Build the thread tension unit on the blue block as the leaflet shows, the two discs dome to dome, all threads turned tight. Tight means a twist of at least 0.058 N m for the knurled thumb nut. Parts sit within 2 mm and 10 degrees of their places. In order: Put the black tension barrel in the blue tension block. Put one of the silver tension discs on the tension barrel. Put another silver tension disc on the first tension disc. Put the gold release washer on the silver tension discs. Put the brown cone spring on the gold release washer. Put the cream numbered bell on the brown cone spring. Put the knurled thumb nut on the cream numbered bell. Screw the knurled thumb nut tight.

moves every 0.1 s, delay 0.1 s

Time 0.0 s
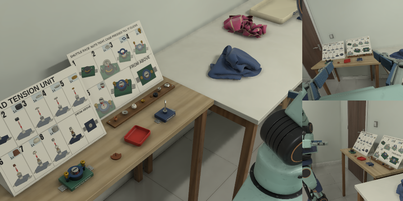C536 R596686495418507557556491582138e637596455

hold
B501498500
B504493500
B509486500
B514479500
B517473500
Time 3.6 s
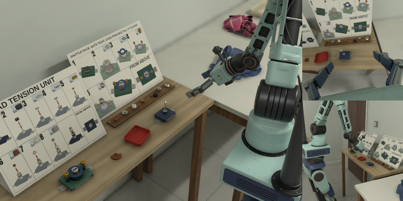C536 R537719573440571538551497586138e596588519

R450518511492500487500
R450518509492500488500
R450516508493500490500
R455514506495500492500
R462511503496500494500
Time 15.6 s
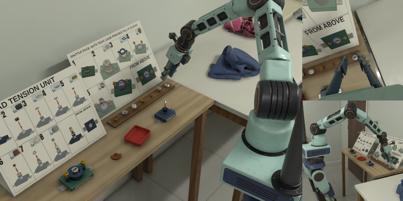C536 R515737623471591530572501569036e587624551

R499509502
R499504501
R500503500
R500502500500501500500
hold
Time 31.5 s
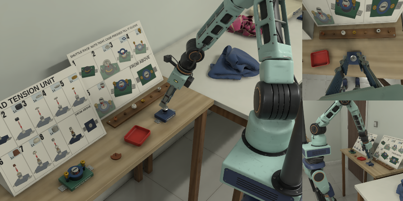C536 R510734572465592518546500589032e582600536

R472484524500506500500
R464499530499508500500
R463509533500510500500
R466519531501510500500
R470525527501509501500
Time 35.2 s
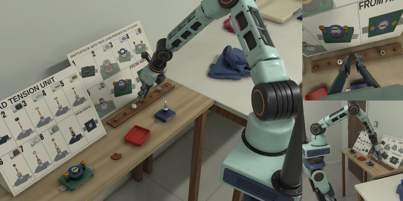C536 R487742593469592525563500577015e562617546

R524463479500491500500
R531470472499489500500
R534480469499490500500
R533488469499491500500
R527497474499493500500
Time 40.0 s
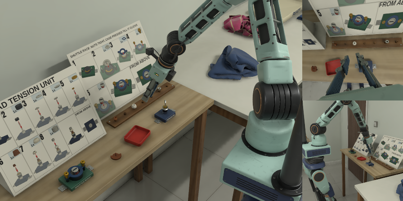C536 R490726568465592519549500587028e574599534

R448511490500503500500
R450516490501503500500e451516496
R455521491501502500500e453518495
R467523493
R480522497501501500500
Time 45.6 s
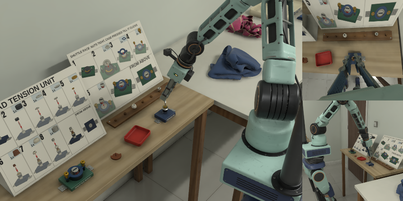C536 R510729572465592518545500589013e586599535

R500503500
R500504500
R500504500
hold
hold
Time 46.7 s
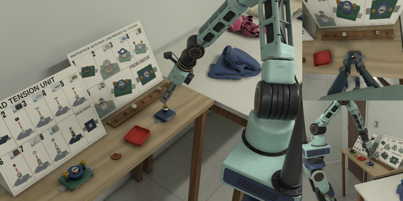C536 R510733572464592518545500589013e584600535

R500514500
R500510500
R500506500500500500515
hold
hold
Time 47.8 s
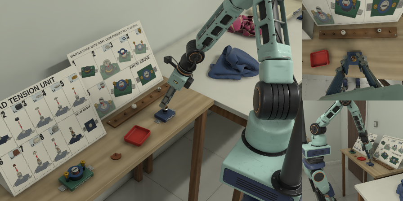C536 R510736572464592518545500589028e579601537

R489473503500502500503
R474479508500503500500
R460489513500505500504
R452502516500507500500
R452511515500508500500
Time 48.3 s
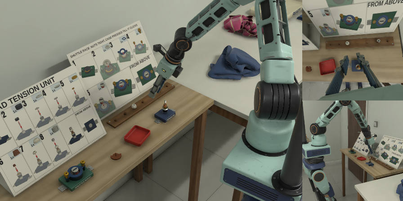C536 R497726577466592520551500586032e580600536

R457519513500507500500
R465525512501506500500
R477526508501505500500
R488522504
R496515502501501501500
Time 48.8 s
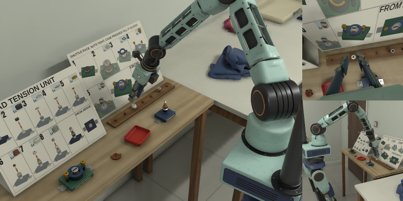C536 R479737582469592523560500580032e559611542

R499510502
R500506501
R500503500
R500501500
R500501500
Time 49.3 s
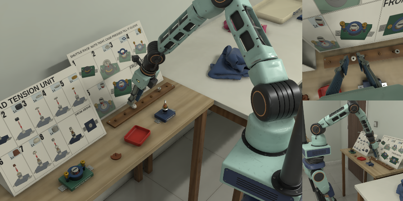C536 R478741583468592524560500580032e555614542

hold
hold
hold
R500506500
R501511499
R501513499
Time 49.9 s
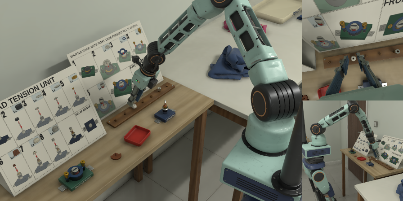C536 R478742583468592524560500580032e555615542

R500511500
R500507500
R500503500
R500501500
hold
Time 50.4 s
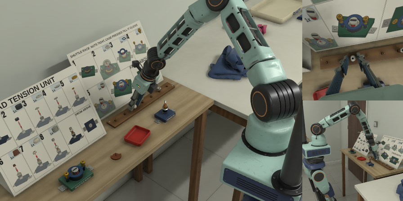C536 R478747583468592524560500580032e552617543

hold
R501500500500500500468
hold
hold
hold
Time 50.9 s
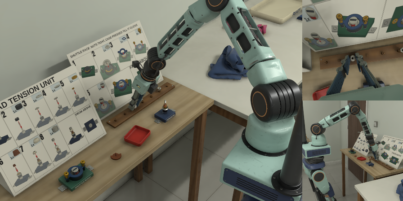C536 R478747583468592524560500580021e552617543

hold
hold
hold
hold
R500492500
R502482499
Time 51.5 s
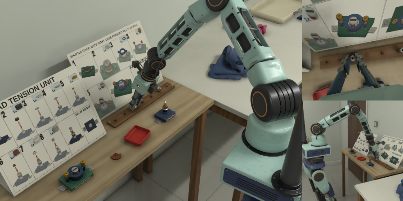C536 R478747583468592524560500580020e552617543

R510470497500498500500
R520463493500495500500
R533464489500493500500
R542471486499492500500
R546480485499492500500
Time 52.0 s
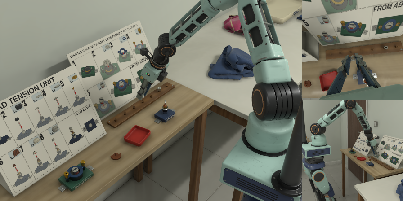C536 R489730579466591523555499584020e566606539

R546488485499492500500
R538497486499494500500
R530503490499496500500
R517507494
R508508497
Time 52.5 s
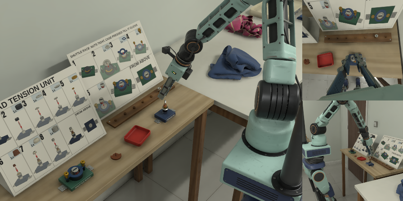C536 R509727572464591518545500589020e587599534

R502507499
R500504500
hold
R501501500
hold
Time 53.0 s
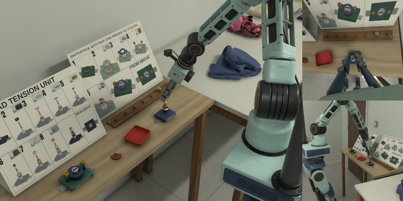C536 R510729572464592518545500589020e587599535

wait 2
R500501500
R501503501
R501504501
R500504500
R500503500
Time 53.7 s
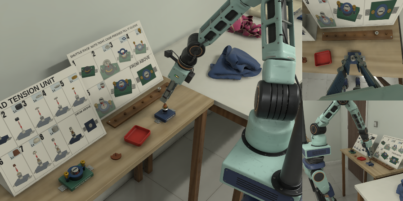C536 R511731572464592518545500589020e586600535

R500503500
hold
hold
hold
hold
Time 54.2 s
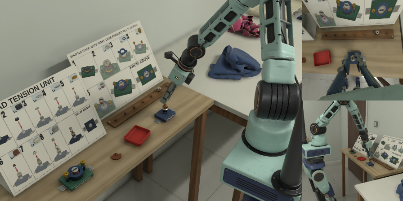C536 R511732572464592518545500589020e585600536

R500505500
R500510500
R500511500
R500507500500500500510
R500503500500500500508
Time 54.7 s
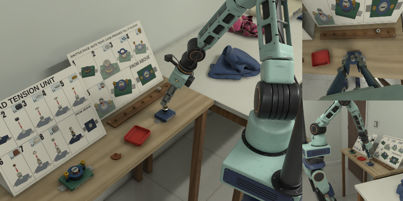C536 R511735572464592518545500589020e582601536

R500501500
hold
hold
hold
R500492500
R500483502
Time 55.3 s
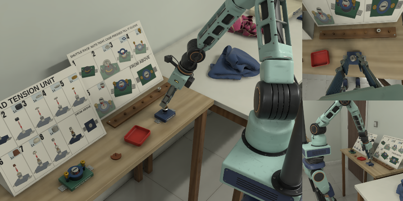C536 R511736572464592518545500589028e581601537

R499478510500502500500
R497478521500504500500
R495485536500507500500
R494495548500509500500
R493504554500511501500
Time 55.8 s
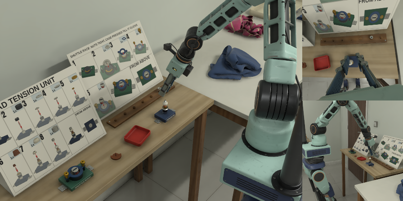C536 R510726581466592520551500586028e590602537

R493511554501512501500
R494518549501512500500
R494523544501510500500
R496525532502508500500
R498523519502505501500
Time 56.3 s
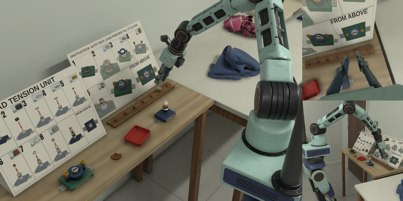C536 R506733608470592526567501574028e584617548

R499517508
R501512503
R500506501
R500503500
R500502500
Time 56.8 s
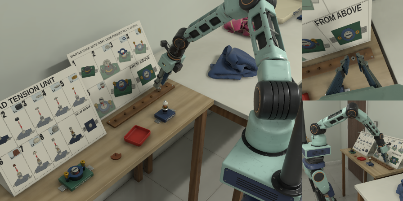C536 R506741613470591529570501571028e580623551

hold
hold
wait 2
R500505499
R500509498
R500510499
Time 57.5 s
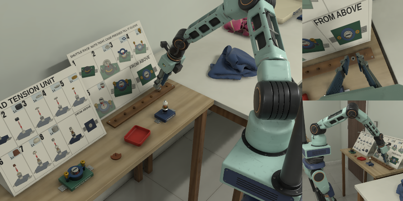C536 R506742613470591529570500571028e580623552

R500507500
R500504500
R500503500
hold
hold
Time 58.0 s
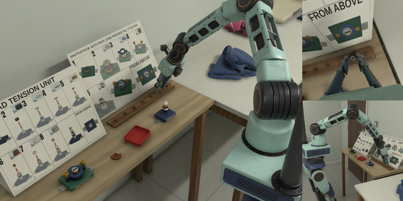C536 R506746613470591529570500571028e579625552

R500500500500500500472
hold
hold
hold
hold
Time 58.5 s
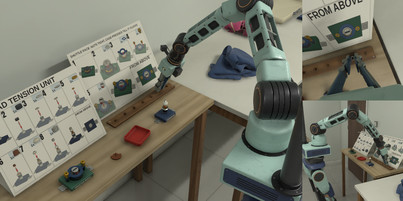C536 R506746613470591529570500571016e579625552

hold
hold
hold
R500492499
R500483498
R501472490500497500500
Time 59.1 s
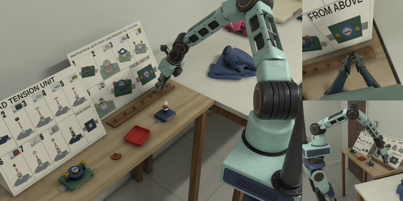C536 R506745613470591529570500571015e579624552

R502466479500494499500
R504467467500491500500
R505473458499489500500
R506480453499488500500
R506485450499488500500
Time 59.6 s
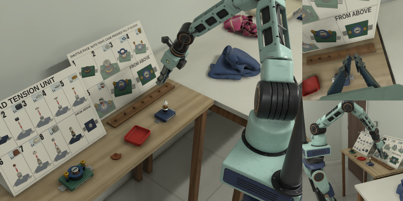C536 R507729599467591526561499579015e587610544

R506491450499490500500
R505496455499491500500
R503501464499494500500
R503505476499497500500
R501507486499498500500
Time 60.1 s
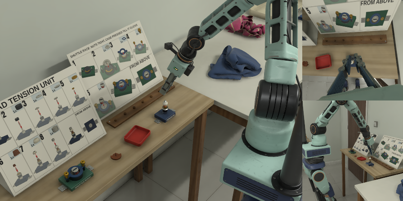C536 R510725575463591520547499588015e590599534

R501507494
R500506498
hold
R500502500
hold
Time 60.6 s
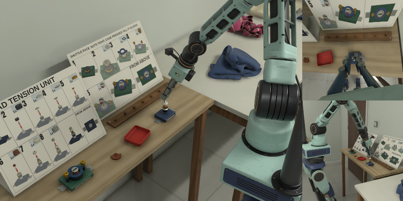C536 R510728572463591518545500589015e588598534

hold
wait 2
R501502500
R501503501
R500504500
R500504500
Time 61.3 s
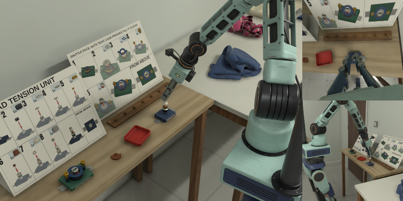C536 R511729572463591519545500589015e588599534

R500505500
R500505500
hold
hold
R500500500500500500510
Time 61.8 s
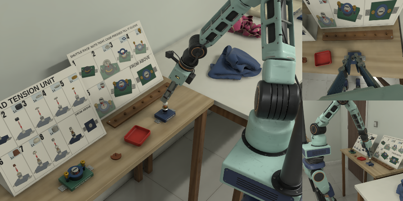C536 R511731572463591519545500589015e586599535

hold
hold
hold
R500500500500499499500
R500500501499495495500
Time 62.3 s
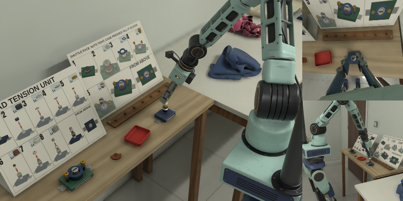C536 R511731572463591519545500589025e586599535

R500499501498491491500
R499498501497489490500
R498498500497488490500
R499499500498487489500
R499500501498487489500
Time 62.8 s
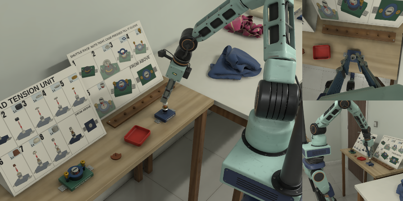C536 R511730572474596510530498595025e590607541

R498501500497488489500
R498501500497488489500
R499502500498488490500
R499502500498489490500
R500502500499492493500
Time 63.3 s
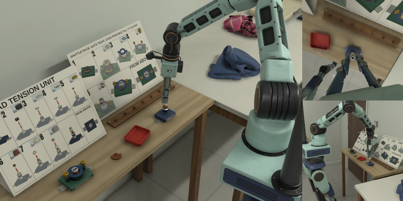C536 R510731572493600502507499600025e583613546

R500501500499496497500
R500500501500499499500
hold
hold
hold
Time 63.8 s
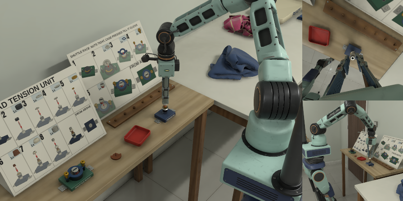C536 R510731572500600500499500600025e579615547

hold
R501500500500492500500
R501499500500482500500
R501500500500469500500
R500500500500458501500
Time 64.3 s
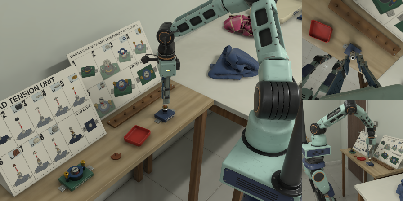C536 R510731572500600500481500598025e580616548

R500500500500452501500
R500500500500451500500
R500500500500452500500
R500500500499455500500
R500500500500472500500
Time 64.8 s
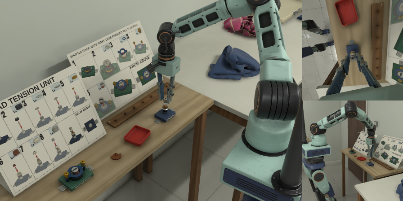C536 R510731572500600500412500548025e585622551

R500500501500490500500
R500500500
R500500500500500500475
hold
hold
